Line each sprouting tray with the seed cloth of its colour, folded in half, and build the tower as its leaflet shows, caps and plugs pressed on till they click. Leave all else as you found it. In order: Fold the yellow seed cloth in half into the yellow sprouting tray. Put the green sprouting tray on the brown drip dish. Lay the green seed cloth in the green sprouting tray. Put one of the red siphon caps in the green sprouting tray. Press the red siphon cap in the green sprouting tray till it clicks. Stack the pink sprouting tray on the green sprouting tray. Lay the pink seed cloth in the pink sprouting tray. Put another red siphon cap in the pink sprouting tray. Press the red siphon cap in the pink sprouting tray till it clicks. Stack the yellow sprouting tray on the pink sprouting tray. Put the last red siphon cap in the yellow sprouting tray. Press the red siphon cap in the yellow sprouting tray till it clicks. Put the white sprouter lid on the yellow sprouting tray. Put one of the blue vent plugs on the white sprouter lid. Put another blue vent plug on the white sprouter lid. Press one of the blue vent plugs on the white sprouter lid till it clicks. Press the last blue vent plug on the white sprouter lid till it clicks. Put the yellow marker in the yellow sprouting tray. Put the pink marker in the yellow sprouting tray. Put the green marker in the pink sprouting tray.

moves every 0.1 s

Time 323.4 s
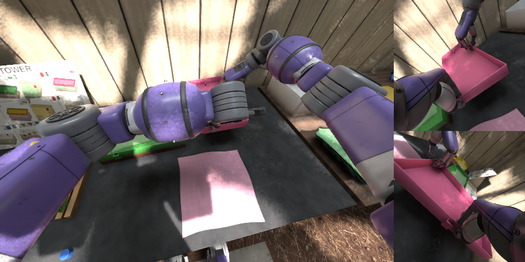C551 R537589384495597522402500479000t516541623i522552625m502552625r487553621e574541311 L513589329500600500520500402000t515461624i517449624m504449626r487449621e444550292

R484498487501507501500 L472498492501506501500
R481498483501508502500 L465498491501507501500
R480497484501509502500 L465498491500507501500m499514491
R481498484500509501500 L467498492500507502500e461494488
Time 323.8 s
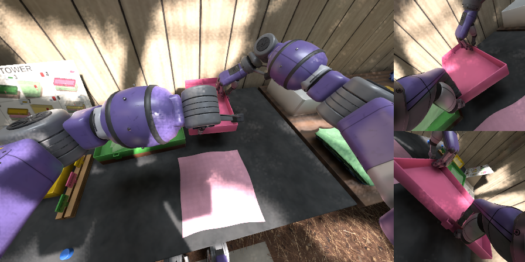C551 R529588378496597523401499490000t516540623i522552625m501552625r487553621e583544306 L500588326499600501509501400000t515461624i518450624m506449625r487449621e429550288

R480498484500509501500 L466498492500507502500e460494485
R480498484501508502500 L466498493500507502500m501511494r502510494e462494483
R480498483501508502500 L465499493500507501500e462495479
R480498483501509502500 L466498493501507501500e463494477
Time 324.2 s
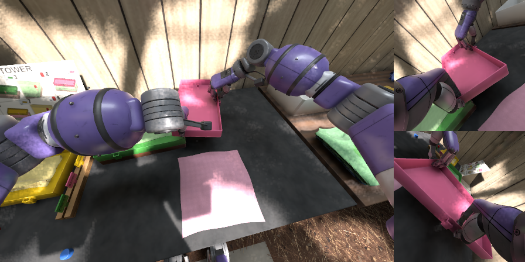C551 R520588371498597524400497502000t516540623i522552625m502552625r487553621e588545302 L486588323498600502497502400000t514461624i517449624m505449625r487449621e412547280

R480498483501509501500 L466498493501507502500m500513493e465493476
R482499483500510501500 L466499496500509502500
R483499483500512501500 L466499498500510501500
R484500483500513500500t504533482m503488493 L466499500500511500500
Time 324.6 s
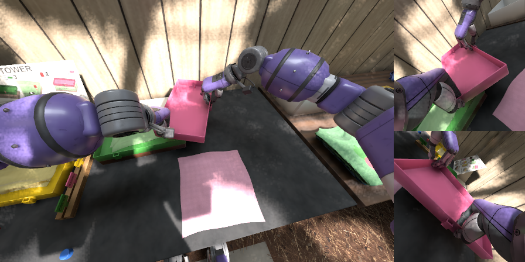C551 R512587363500597525401496516000t516540623i522552625m502552625r487553621e591545301 L471587321496600504483503402000t514461624i517449624m505449625r487449621e397544268

R484500482500513500500 L466500501500511500500
R483499483501512500500e499498501 L467500502500511500500
R482500482500512500500e497499502 L467500502500511500500
R482499482500513500500m504487492 L467500503500511500500
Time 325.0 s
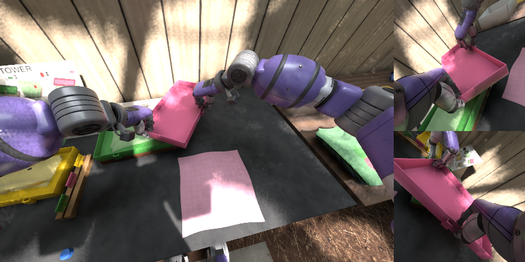C551 R505587356505597525406496534000t516540623i522552625m501552625r487553621e590545301 L457587321497600504465503406000t514461624i517449624m505449625r487449621e386541255

R482500482500513500500 L468500504500511500500t504465481i502516492
R481500483500512501500 L469500504500511500500
R480500482500513501500 L469499505500511501500i501515492
R481499483500513500500t503532482i497478489m502488493 L471499505500511501500i499511495
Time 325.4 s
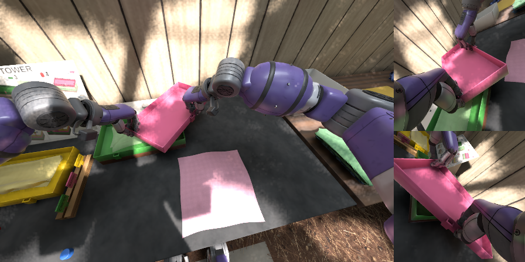C551 R497588348509597523414496551000t516540623i522552625m503552625r487553621e585549303 L443587323498600504449503414000t515461624i522450624m505449625r487449621e381538245

R480499483500512500500 L471500506500511500500i498509496
R479499483500512500500 L472500506500511500500
R479500482500512500500i498479489m496492496 L472500507500512501500
R479500482500512500500e472504510 L473500507500512501500i498511495m500513492
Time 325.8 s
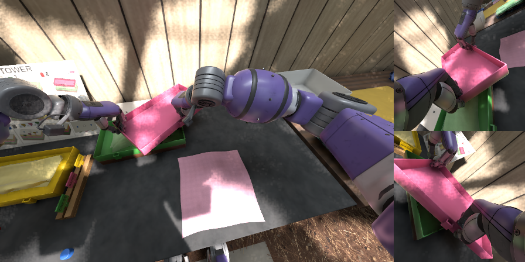C551 R488587340513597522424495565000t516540623i521551625m508552624r487553621e575552307 L431587326499600504434502425000t514461624i522449624m505449626r487449621e380536241

R478500482500513500500 L473500508500511500500e500498502
R478499484500512499500t505533482m500489494 L474500508500511500500e501498504
R478499484500512499500 L474499508501511501500t505466482i500513494m500515491e503501508
R478499484500512500500 L476500508501511501500e504503510
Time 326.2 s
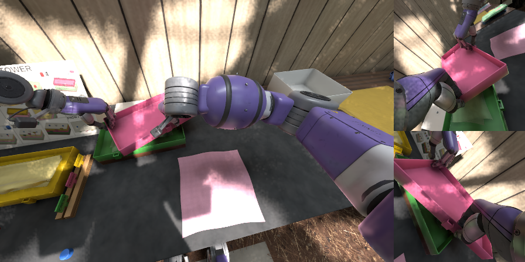C551 R480587334516597519435496576000t515540623i520552625m504552625r487553621e561553310 L421587328500600504423503436000t514461624i520449624m506449625r487449621e381536243

R478500484500512500500 L477500509500511501500m500514492e505502512
R479502486500512500500 L479502509500511500500i499511495m502511494e506503515
R480503488500511499500 L481503509501510500500e506502516
R481504488500510499500 L482504509501509501500
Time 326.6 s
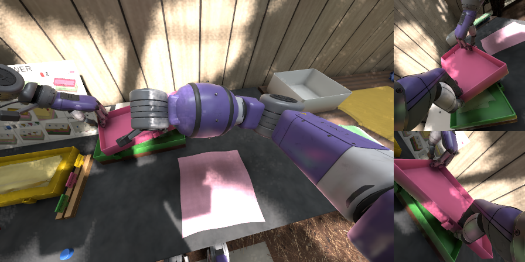C551 R470588327520597515452496587000t515540623i520552625m504552625r487553621e546556310 L411588333501600504412503452000t515461624i523449624m506449625r487449621e383538249

R481503488501510500500e470499498 L484503510500509501500i498510496m499515491
R481504489501511500500e470493499 L484504510500509501500m499516490
R480504490500511500500e470489499 L484504510500509501500
R480504489500510500500e470488498 L485504510500509500500i498511495m500514492
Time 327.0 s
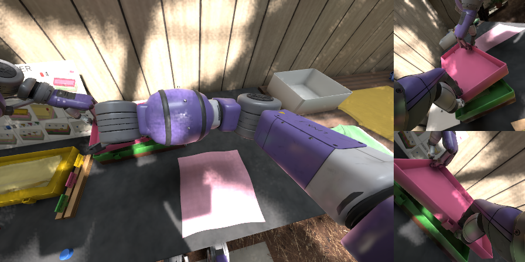C551 R462589322522597513464496593000t515540623i520552625m504552625r487553621e532554310 L405589336501600504407503464000t515461624i522449625m505449625r487449621e388538258

R482503490500509500500e473489497 L487503510501509500500m501512493
R489501494500506500500e483493497 L492502506501505501500
R496500497 L497500502500501501500m502510494
L499500500
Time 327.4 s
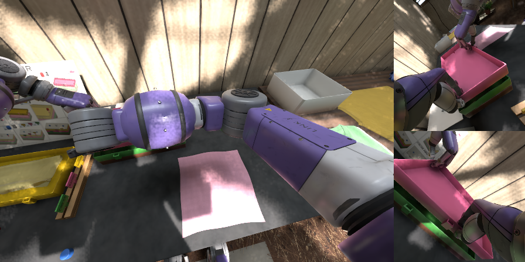C551 R456591319523597511474495596000t515540623i520552625m504552625r487553621e525551309 L401590339502600504403503475000t515461624i523449624m503449625r487449621e392538264

hold
Lm501513493
R501502500 L500502500
R501504500e501496502 L500503500
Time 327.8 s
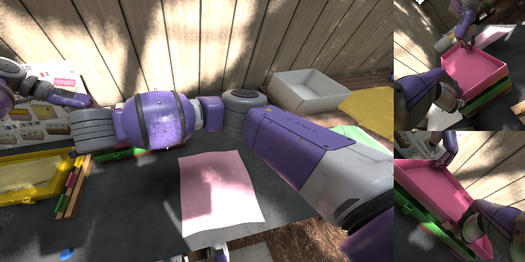C551 R456591319523597511474495596000t515540623i520552625m504552625r487553621e525551309 L401591339501600504403502475000t515461624i523449625m502449625r487449621e392539264

R501504500e500493503 L500504500m503509496r503511494
R501504500e500494502 L500504500501499500500
R501504499e500497501 L500505500
R501504499 L501504500m502512493r500509494
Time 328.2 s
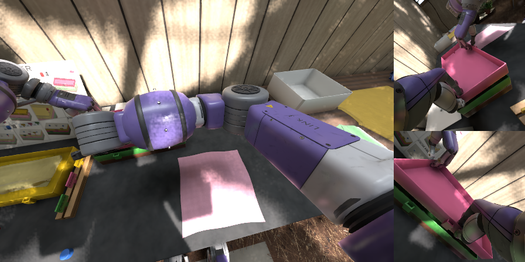C551 R457593319523597511474495596000t515540623i520552625m504552625r487553621e525549309 L401593339501600505403503475000t516460624i523448625m503448626r489448621e392540264

R501504499 L501504500
R500504500 L500504500m501514492
R500503500 L500504500t504466482m500515491
R500503500
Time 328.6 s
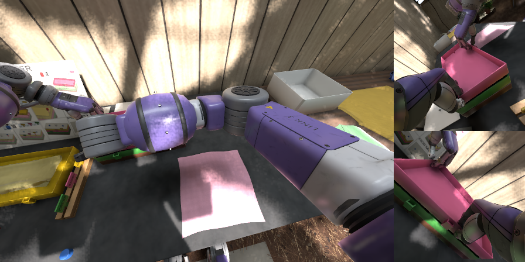C551 R457595319523597511474496596000t515540623i520552625m504552625r487553621e526550309 L401595339501600505403503475000t515461624i523449625m505449626r487449620e392540264

L500502501
R500502500
L500502500
R500502499 L500502500
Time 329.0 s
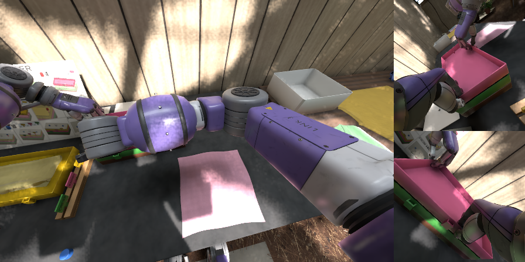C551 R457596319523597511474496596000t515540623i520552625m504552625r487553621e526550309 L401595339501600505403503475000t515461624i523449625m505449625r487449620e393541264

R500502499 L500502500
L500502500
R500501500 L500502500
R500502500
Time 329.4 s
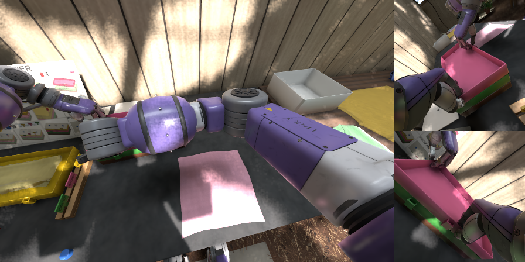C551 R457597319523597511474496596000t515540623i520552625m504552625r487553621e526551309 L401596339501600505403503475000t515461624i523449625m505449625r487449620e393541264

R500502500 L500501501
R500502500 L500502501i497512494
R500502500 L500503500
R500500500t506533483 L500500500
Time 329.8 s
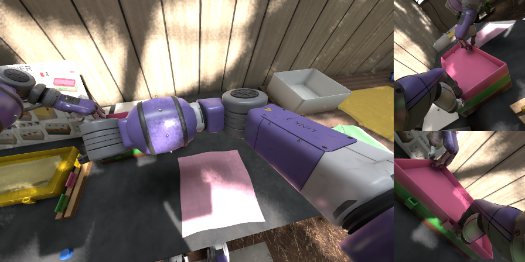C551 R457597319523597511474495596000t515540623i520552625m504552624r487553621e526551309 L401597339502600505403503475000t515461624i522449624m505449625r487449620e393542264

hold
hold
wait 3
Rt506530485i500482491m501490495 L500500501500500500500t504469484m501513493r502507496
Rt502514495i500491497m501495498r501498499 Lt502485494i499505498m500506497r501503498
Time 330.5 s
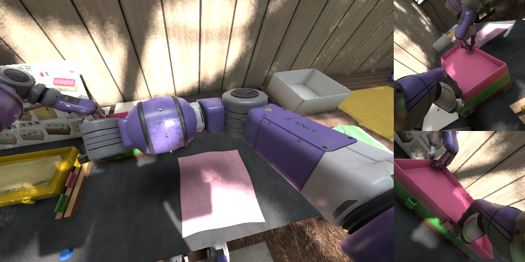C551 R457597319523597511474496596000t515540623i520552625m504552624r487553621e526551309 L401597339501600505403503476000t515461624i521449624m503449625r487449620e393541265

Rt500499500i501500500m500501500r500501500 Lt500501500i500499500m501500500r499500500
Rt500499500i500501500 Lm503499500r499499500
Rt500499500i500502500m500502500r500502500 Lt500501500i500498500m501498500r500498500
Rt500499500i499502500m500502500r500502500 Lt500501500i500498500m501498500r500498500
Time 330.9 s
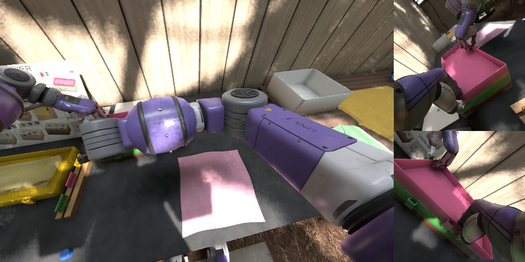C551 R457597319523597511474496596001t515538624i520554626m504554625r487554621e526551309 L401597339501600505403503475001t515463624i521447624m504447626r487447620e393541265

Rt500497500i500503500m500504500r500504500 Lt500503500i500496500m501496500r500496500
Rt500490500i500511499m500510500r500510500 Lt501509500i500490500m500488499r500488501
Rt500485500i501515499m500514500r500515500 Lt500514500i500484501m500484499r500486501
Rt500484500i501517500m500516500r500516501 Lt500515500i500483501m499483500r501486501
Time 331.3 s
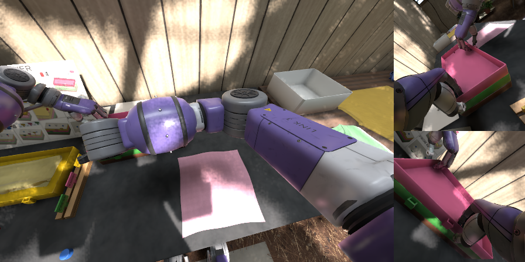C551 R457597319523597511474496596018t515530624i520563625m504563625r487564621e526551309 L401597339501600505403503475019t515471624i521437625m505436625r487437621e393541264

Rt500490500 Lt500510500r500489501
hold
Lr500496500
hold
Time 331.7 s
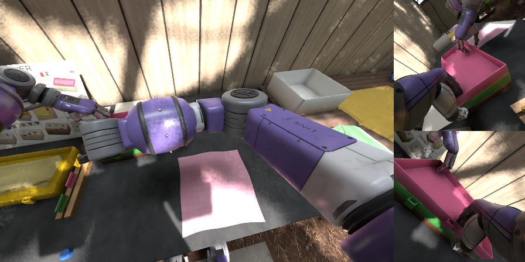C551 R457597319523597511474496596039t515520624i521574625m504574625r487574622e526551309 L401597339501600505403503475040t515481624i521426625m504426625r487426622e393541264

hold
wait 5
R501493500 L500493500
R501486500 L500486500
R500482500e499485504 L500482499
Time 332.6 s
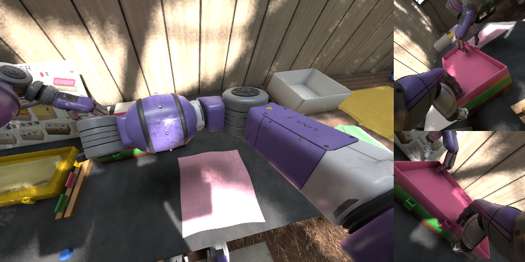C551 R457594319523597511474495596040t515519624i521574625m504574625r487574622e526550309 L401594339501600505403503475040t515481624i521426625m504426625r488425621e392540264

R499482500e497479505 L500483499
R500483500e499475506 L500483500
R500484500e498476505 L500484500
R500490500e499486502 L500490500
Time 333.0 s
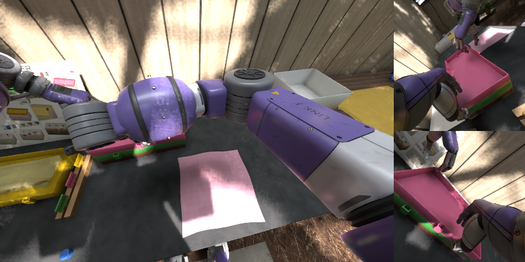C551 R457587319523597511474495596040t515519624i521574625m504574625r487574622e525540311 L401586339501600505403503475040t515481624i521426625m504426625r488425621e391537263

hold
hold
hold
hold
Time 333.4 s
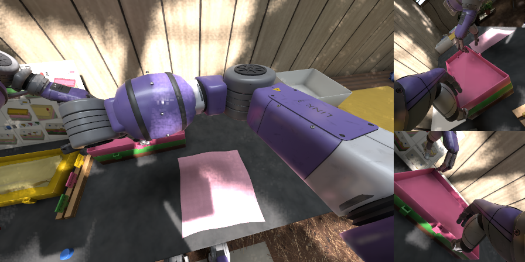C551 R457586319523597511474496596040t515519624i521574625m504574625r487574622e525539312 L401586339501600505403503475040t515481624i521426625m504426625r488425621e391537264

B494497500
B483493500
B471488500
B461484500
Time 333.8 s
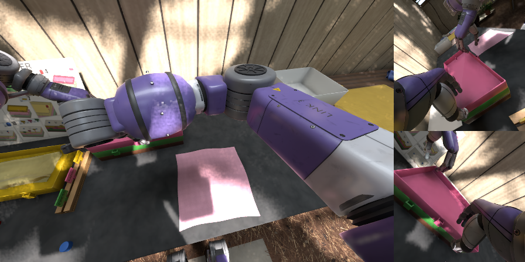C551 R457587319523597510474496597040t515519624i521574625m504574625r487574622e525539311 L401586339502600504403503475040t515481624i521426625m504426625r488425621e392537263

B453481501
B447478501
B443476500
B441475500
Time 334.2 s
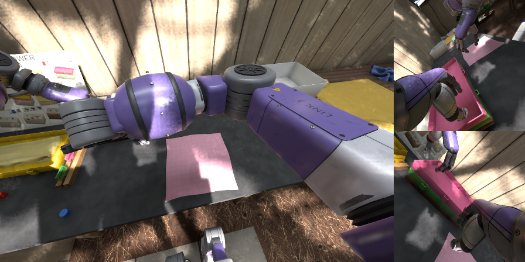C551 R457586319523597511474496596040t515519624i521574625m504574625r487574622e527539309 L401586339502600505403503475040t515481624i521426625m504426625r488425621e394537261

B441475501
B445477501
B451480500
B461484500
